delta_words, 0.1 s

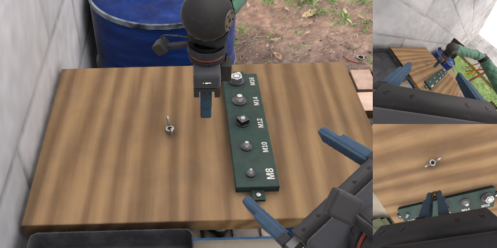R 29 651 756, 0 100 1, 1 -1 100, 12. L 116 440 396, -48 23 85, 75 -40 53, 110. Camera 1575, -1 68 74, 100 1 0

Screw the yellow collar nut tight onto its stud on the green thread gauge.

R right 28 near 43 ccw 20 close 12 L right 0 tipaway 0
